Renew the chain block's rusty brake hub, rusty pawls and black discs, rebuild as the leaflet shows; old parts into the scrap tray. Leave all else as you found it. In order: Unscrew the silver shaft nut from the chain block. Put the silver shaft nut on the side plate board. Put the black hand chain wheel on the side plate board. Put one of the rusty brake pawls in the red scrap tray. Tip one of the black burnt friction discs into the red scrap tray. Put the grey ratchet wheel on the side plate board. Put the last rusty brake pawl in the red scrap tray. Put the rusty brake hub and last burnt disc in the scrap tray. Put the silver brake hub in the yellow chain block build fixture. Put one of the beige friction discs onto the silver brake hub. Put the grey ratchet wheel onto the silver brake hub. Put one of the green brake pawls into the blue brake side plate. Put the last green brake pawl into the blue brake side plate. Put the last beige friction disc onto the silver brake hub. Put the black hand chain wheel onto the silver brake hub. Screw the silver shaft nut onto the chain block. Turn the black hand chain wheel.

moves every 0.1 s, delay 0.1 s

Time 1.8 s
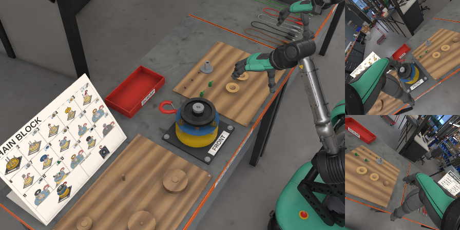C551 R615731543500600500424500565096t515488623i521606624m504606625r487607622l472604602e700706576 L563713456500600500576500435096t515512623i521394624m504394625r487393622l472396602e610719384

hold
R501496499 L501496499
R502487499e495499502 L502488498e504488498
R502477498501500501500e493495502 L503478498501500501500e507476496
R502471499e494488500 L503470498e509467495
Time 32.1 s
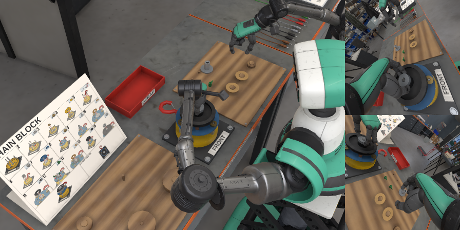C551 R564743526500600500400500507023t515520624i516573626m506543575r490540566l479539560e665726542 L522756468501600499483500401033t516479624i525432626m506431626r490458557l478458552e511709361

L497498499500449501500
L497498499500448501500
L497498498500446501500e512465527
L497497498500444501500
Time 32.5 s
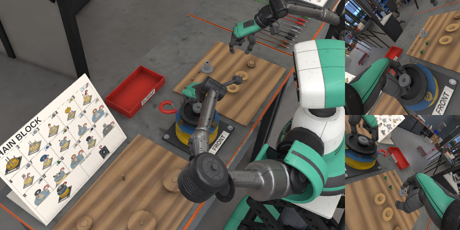C551 R564743526500600500400500507023t515520624i516573626m506543575r490540566l479539560e665725542 L522756468501600500551499414033t517480625i525433626m507432626r490457556l478458551e516697362

L497497499500442501500e516464547
L497497499500442502500
L498497499500443502500e520475555
L498497499500444501500t499481496i498510497m499508497
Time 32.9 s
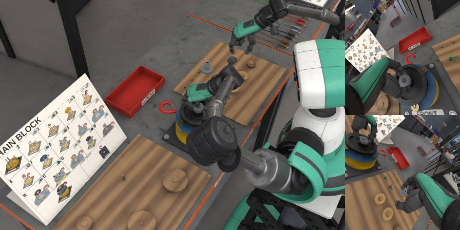C551 R564743526500600500400500507023t515520624i516573626m506543575r490540566l479539560e665725542 L521756468501600500597499475033t517482625i525434625m507433625r490457556l478458551e521684379

L498497499499449500500e517490546
L499497499499457500500
L499497499499473501500
hold
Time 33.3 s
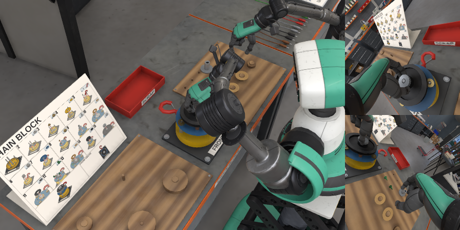C551 R564743526500600500400500507023t515520624i516573626m506543575r490540566l479539560e665725542 L521756467500600500592500539033t514482625i524435625m506433626r490457556l478458551e527680397

L499497499500498500500t504480496i498508498
hold
hold
L501499500500502500500t501489498i499505499m500505498
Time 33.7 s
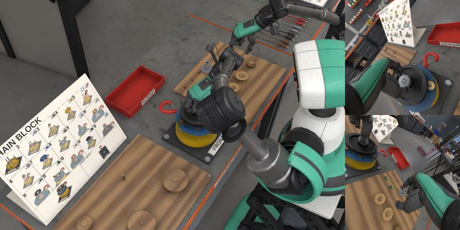C551 R564743526500600500400500507023t515520624i516573626m506543575r490540566l479539560e665725542 L521756467500600500590500544033t515482625i524435625m506433626r490457556l478458551e528680399

L503500500500505500500t499499500i500501500m500501500
L503500500500515500500t499501500i500499500m500499500
L501500500500526500500t499502500m500499500
L500500500500541499500t499502500i500499500m500498500e490502465
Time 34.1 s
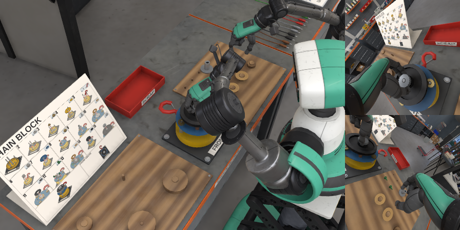C551 R564743526500600500400500507023t515520624i516573626m506543575r490540566l479539560e665725542 L521756467499600500595501532036t515483625i524432626m506432626r490457556l478458551e527680398

L499499500500552499500t500503500i500498500m500498500
L499499499500557500500t500504499i500491499m500492499r500501502l500501502
L499499499500559500500t500501499i500492499m500494499r500500504l500501503e481525443
L500500499500559500500t501498500i500495500r500501503
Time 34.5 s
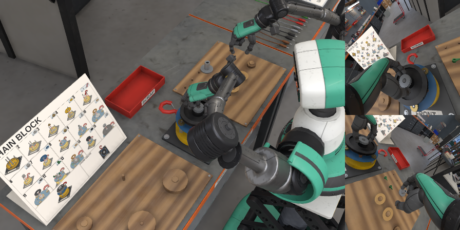C551 R564743526500600500400500507023t515520624i516573626m506543575r490540566l479539560e665725542 L521756467500600500593500463045t514486624i524427625m506426625r490458557l478459552e522683381

L501500499500559500500t501496500i500499500r500502506l501501505
L502501499500556500500m501500500r500502505e488536461
L501501499500554499500r500500503l501501504
L501501500501552499500r500500502l500500502
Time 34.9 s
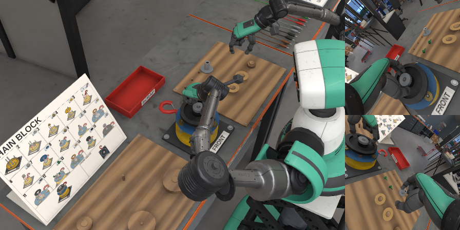C551 R564743525500600500400500507023t515520624i516573626m506543575r490540566l479539560e665725542 L522756467499600499539499408044t515483624i524424625m506424625r490459564l479460558e516696362

L501500500501550499500r500500502l500500501e484541495
L500500499500551499500e481545508
L500501498499554499500
L500500499500558499500
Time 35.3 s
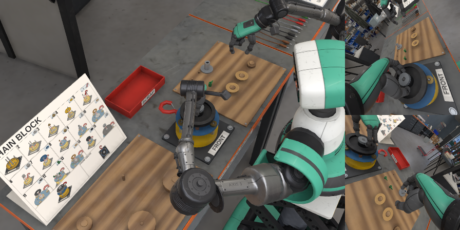C551 R564743525500600500400500507023t515520624i516573626m506543575r490540566l479539560e665726542 L522756467499600499470499405043t515483624i524424625m507424625r490459565l478460559e510711360

L502500500500559499500
L502500500500560498500
L501500500499560499500e495506553
L501500500499559499500
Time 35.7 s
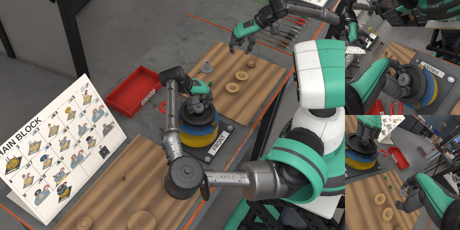C551 R564743526500600500400500507023t515520624i516573626m506543575r490540566l479539560e665725542 L522756467499600501410500455044t515483624i524424625m507424625r490459566l478460559e505719374

L501500501499559500500e505493554
L501501501499557500500
L501499501498551500500
L501500500498539500500e509493532
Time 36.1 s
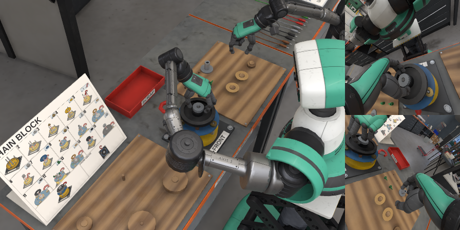C551 R564743526500600500400500507023t515520624i516573626m506543575r490540566l479539560e665725542 L522756467500600501405500532044t515483624i524424625m507424625r490459566l478460559e506718395

L501499500499521501500
L500499499499507501500
L500500499
hold
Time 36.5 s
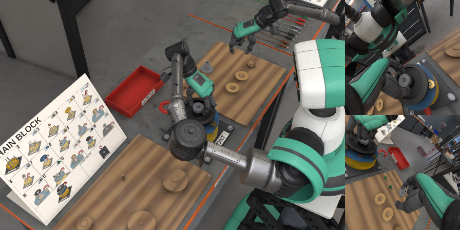C551 R564743526500600500400500507023t515520624i516573626m506543575r490540566l479539560e665725542 L522756467500600500417500556044t515483624i524424625m507424625r490459566l478460559e508716403

Lt500499500i500501500m500501500
Lt500495500i500505500m500505500
hold
Li500505500m500505500
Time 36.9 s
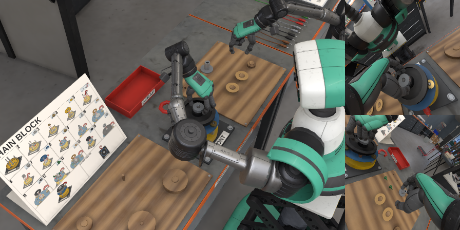C551 R564743526500600500400500507023t515520624i516573626m506543575r490540566l479539560e665725542 L522756467500600500417500556039t515481624i524427625m507427625r490459566l478460559e508716403

Lt500501500i500505500m500505500
Lm499500500
Lt500498500i499500500m500501500
Lt501490499i499502500m500503499r500500499
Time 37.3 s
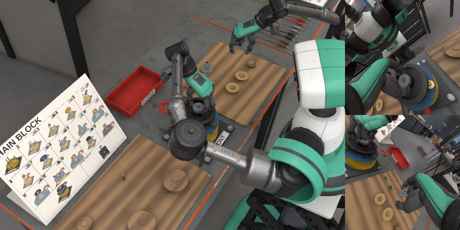C551 R564743525500600500400500507023t515520624i516573626m506543575r490540566l479539560e665725542 L522756467500600500417500556037t515482624i524431625m506429625r490459566l478460559e509716403

Lt501484497i499505499m500507498r500500497l500500497
Lt501484497i500506499l501500497
L501500500500499500500t501484497i499508498m499509497r500500497
L501500499500483500500t501484497r500500497l501499498
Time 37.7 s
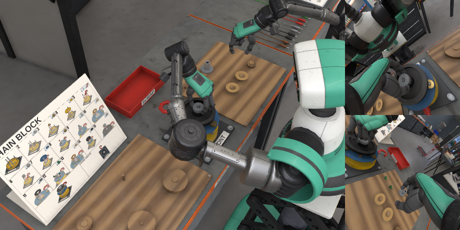C551 R564743526500600500400500507023t515520624i516573626m506543575r490540566l479539560e665725542 L522756467500600500417500556033t515479624i524431626m506430625r490459563l479460557e509716403

L501500498501462500500i499508498l500500498e492501468
L500499498501447500500t501482496i499508498r500500497l500500498
L500499498501443500500t502481496m500509498l500500498e493498450
L500499499500443499500r500499497l500499498
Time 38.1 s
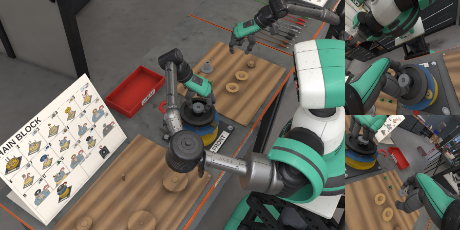C551 R564743526500600500400500507023t515520624i516573626m506543575r490540566l479539560e665725542 L522756467499600500400499507033t513479624i524432625m506430625r490460560l479460554e506717393

L500499499501443499500t504482496l500499498e501494447
L499499499501443500500
L499499499501443501500m500510497r499499498l500499499
L499500499501442500500e511490458
